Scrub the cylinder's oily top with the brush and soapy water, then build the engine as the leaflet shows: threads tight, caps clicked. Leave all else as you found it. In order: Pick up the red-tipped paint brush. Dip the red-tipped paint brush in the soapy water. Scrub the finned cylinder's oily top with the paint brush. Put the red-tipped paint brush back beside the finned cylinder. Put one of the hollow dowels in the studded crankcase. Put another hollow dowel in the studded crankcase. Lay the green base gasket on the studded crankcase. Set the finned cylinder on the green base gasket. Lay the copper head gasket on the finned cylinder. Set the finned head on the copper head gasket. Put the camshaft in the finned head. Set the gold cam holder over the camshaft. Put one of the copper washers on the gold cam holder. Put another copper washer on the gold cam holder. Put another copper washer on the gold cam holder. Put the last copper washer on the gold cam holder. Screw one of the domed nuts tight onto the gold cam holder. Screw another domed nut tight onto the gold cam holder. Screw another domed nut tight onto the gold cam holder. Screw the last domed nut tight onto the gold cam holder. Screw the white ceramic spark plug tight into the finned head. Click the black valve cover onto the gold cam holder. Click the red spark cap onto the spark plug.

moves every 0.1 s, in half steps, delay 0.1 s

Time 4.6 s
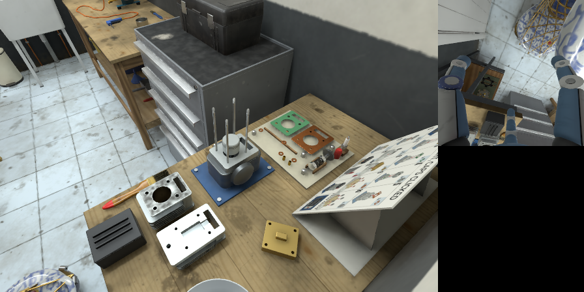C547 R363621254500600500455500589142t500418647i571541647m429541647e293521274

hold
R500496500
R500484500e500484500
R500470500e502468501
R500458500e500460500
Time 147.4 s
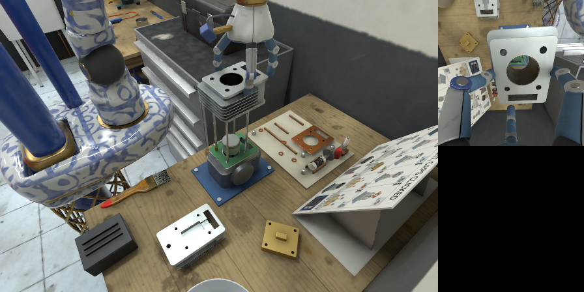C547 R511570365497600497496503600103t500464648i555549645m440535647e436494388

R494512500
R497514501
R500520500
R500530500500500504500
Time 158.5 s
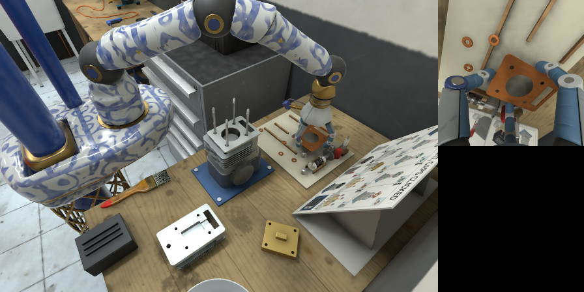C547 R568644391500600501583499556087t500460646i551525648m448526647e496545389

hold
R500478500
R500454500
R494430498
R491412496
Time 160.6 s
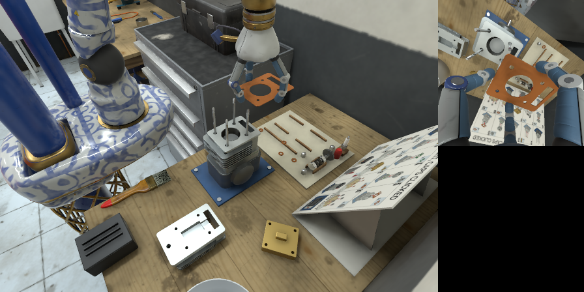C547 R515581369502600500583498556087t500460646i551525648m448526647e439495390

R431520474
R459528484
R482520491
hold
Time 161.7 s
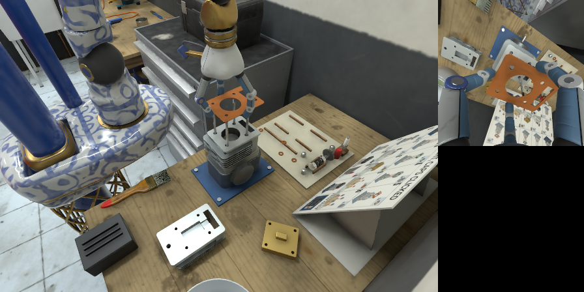C547 R499585363501600500583499556087t500460646i551525648m448526647e430492393

hold
hold
R500508500
R501516498502502501500
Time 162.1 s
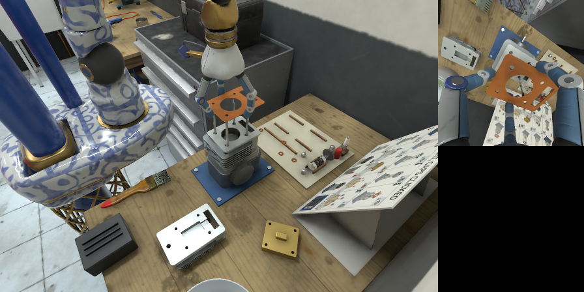C547 R499586363501600500583499556087t500460646i551525648m448526647e430493393

R501514498
R500510500
R499510502
R500508500
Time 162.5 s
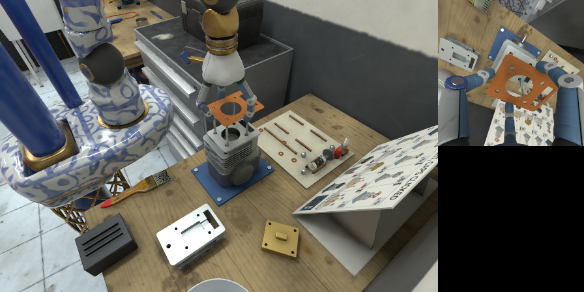C547 R499589363501600501583499556087t500460646i551525648m448526647e431493392

R500504500
R500502500
hold
hold
R500502500
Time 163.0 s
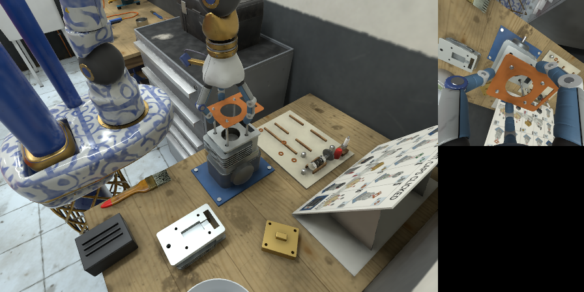C547 R499590363501600501583499556087t500460646i551525648m448526647e432493392

R500508500
R500510500
R498510499
R498508499
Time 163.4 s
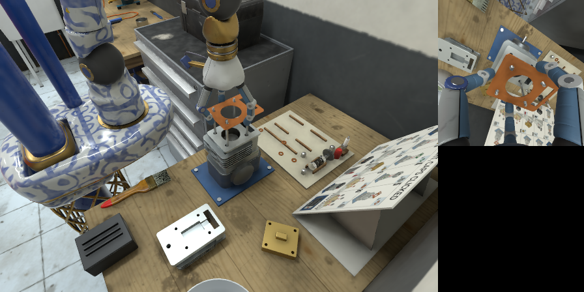C547 R499591363501600501583499556087t500460646i551525648m448526647e432493392

R500508500
R500510500
R499510502
hold
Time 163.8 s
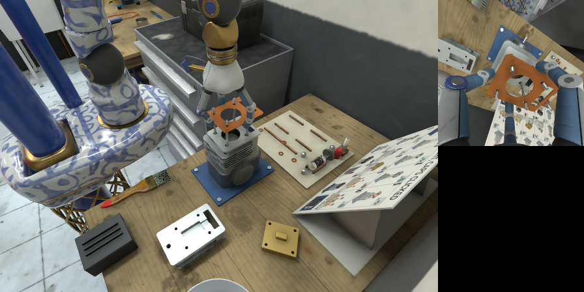C547 R499594363501600501583499556087t500460646i551525648m448526647e433493391

hold
hold
R500510500
R500520500
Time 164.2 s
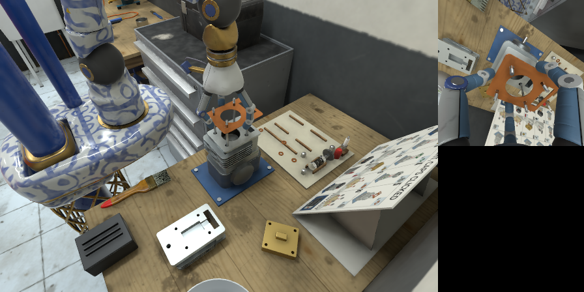C547 R499595363501600501583499556087t500460646i551525648m448526647e433493391

R500522500
R500520500
R500522500
R500520500
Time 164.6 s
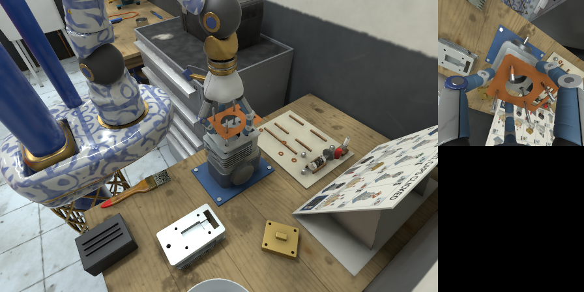C547 R499600363501600501583499556087t500460646i551525648m448526647e436494390

R500512500
hold
hold
hold
R500510500
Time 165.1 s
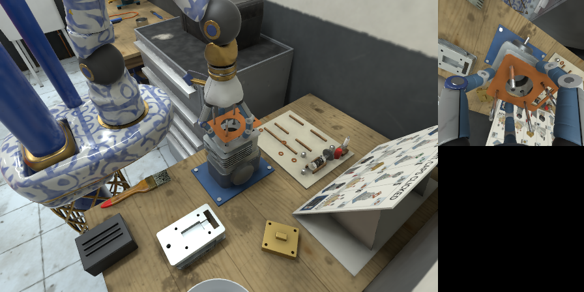C547 R499602363501600501583499556087t500460646i551525648m448526647e437494389

R500522500498498499500
R500528500
R500526500e509506486
R498520499
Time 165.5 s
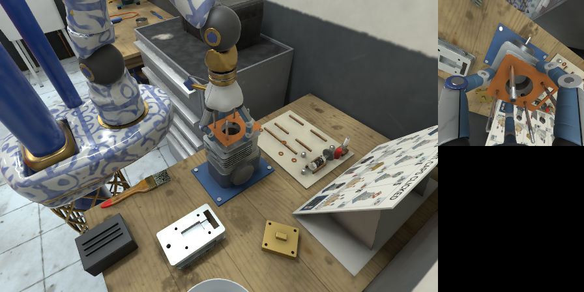C547 R499606363501600500582499557087t500460646i551525648m448526647e439495388

R498514499
R499508502
R500504500
hold
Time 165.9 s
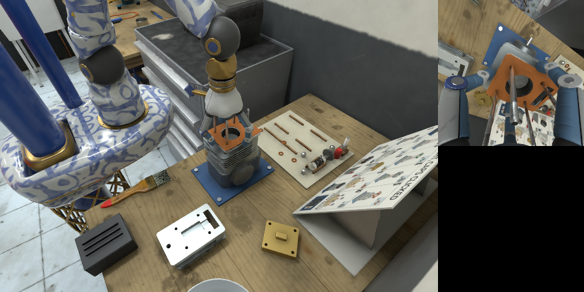C547 R499610363501600500583499556087t500460646i551525648m448525647e440496386

R500500500
Rt500491500i508504500m491505500
Ri510506499m489507499
Ri513507498m486508497
Ri506505498m493505498
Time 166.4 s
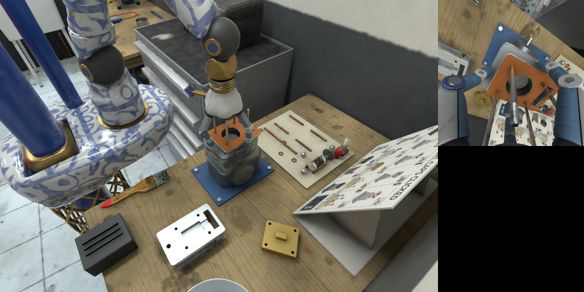C547 R499610363501600500583499556103t500453646i558529648m441530647e440496386

Ri499502500m501502500
Ri495500500m505500501
Rm505500501
Ri497500500
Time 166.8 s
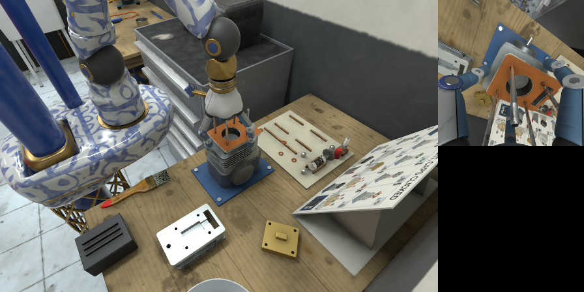C547 R499610363501600500583499556108t500452646i560533647m439534646e440496386

hold
hold
R500484500t500481500i502502500
R500466500
R500440500t500485500i502501500
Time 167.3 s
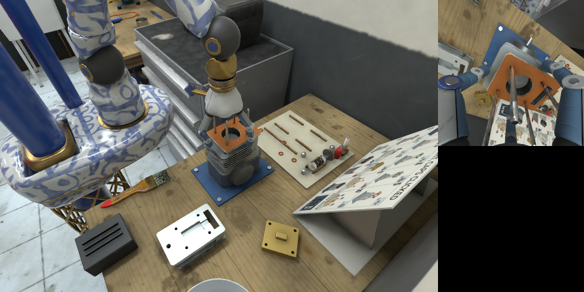C547 R499608363501600500583499556109t500447647i557533647m441534647e440496387

R503416499
R500398496500504500500
R495390490502512501500
R484412470502534501500
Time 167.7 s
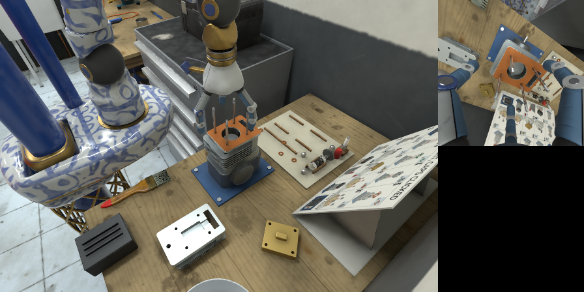C547 R499591362502600500583499556120t500432647i559534647m441534647e432493392

R473446447502556501500
R469478437502568501500
R469498437499570502500
R468510438499568502500
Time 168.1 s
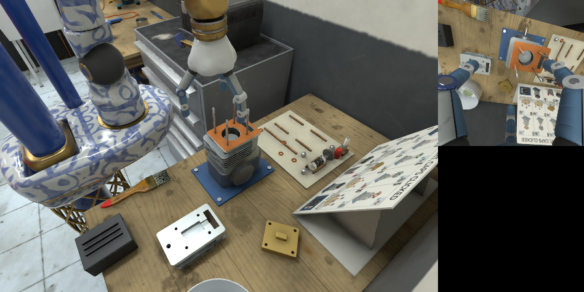C547 R494578353502600501598498521120t500432647i559534647m441534647e427492393

R466518438499568502500
R466526438499570502500
R466532438499570502500
R466538438500568500500
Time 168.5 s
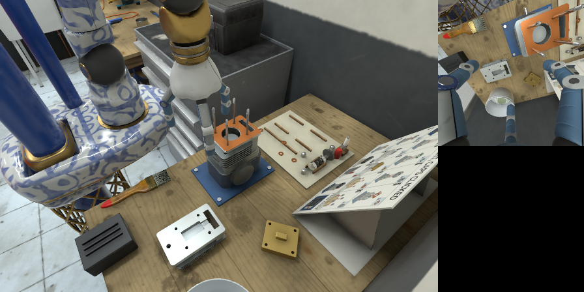C547 R487582339501600500595499469120t500432647i559534647m441534647e429493390

R466544438500568500500
R468552438499568502500
R468562438497568501500e523512455
R467576440497568501500
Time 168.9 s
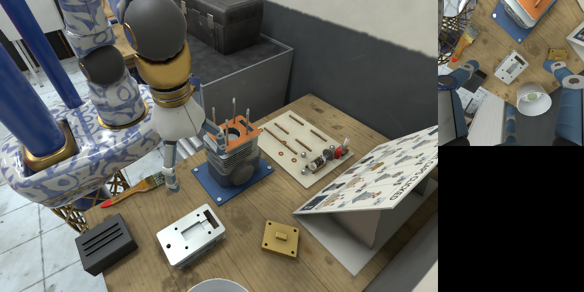C547 R479592325501600501566500425120t500432647i559534647m441534647e434495382

R466590442497566501500
R472602449497558501500
R477606459498546499500
R485598473498530499500
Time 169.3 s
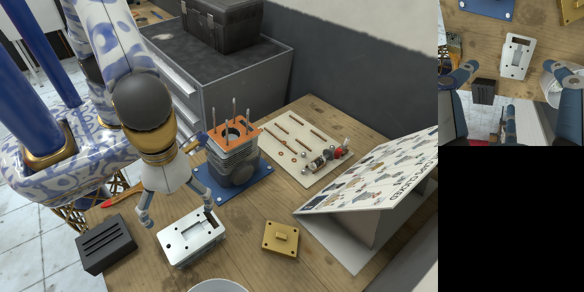C547 R473611312500600500522500403120t500432647i559534647m441534647e442500370

R490584486498516499500
R495558496498506499500
R500534500498502499500
R502514501
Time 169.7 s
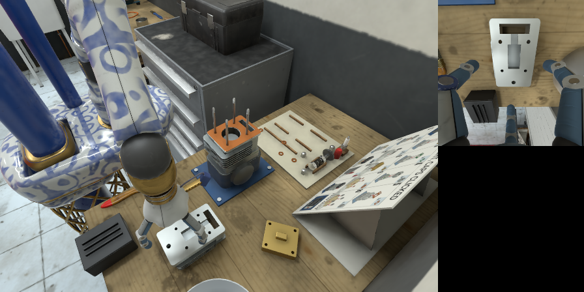C547 R470629308500600500507500400120t500432647i559534647m441534647e448508359

hold
hold
hold
R502514494
R505530491502498501500
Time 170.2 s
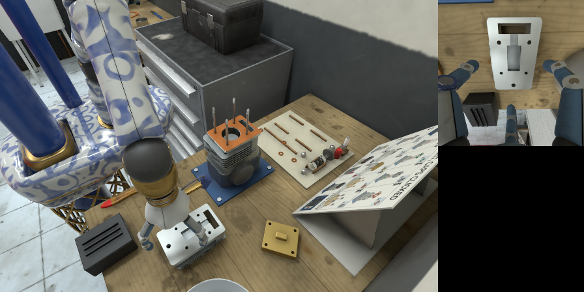C547 R470631308500600499506499400120t500432647i559534647m441534647e449509359

R505540493
R501544498
R498536499
R498526499
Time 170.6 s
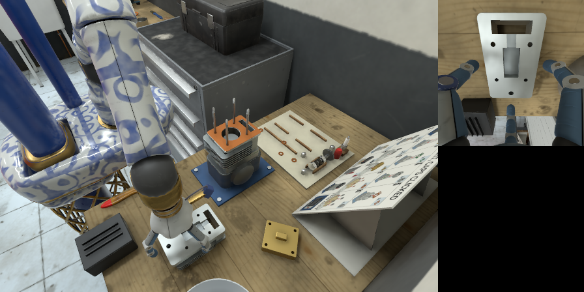C547 R471640307500600500507500400120t500432647i559534647m441534647e452514353

hold
R501502503
hold
R500500500
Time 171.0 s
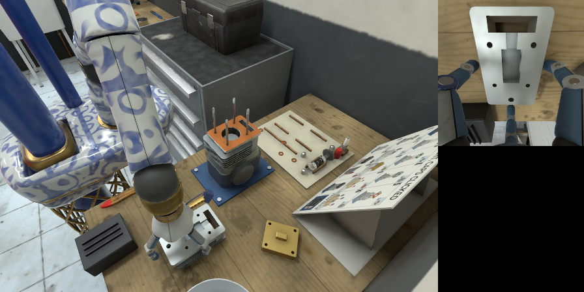C547 R471643307500600500507500400120t500432647i559534647m441534647e453515352

Rt500511500i491495500m494504500
Rt500532500i473484500
Ri478487503
Rt500534496i473484498
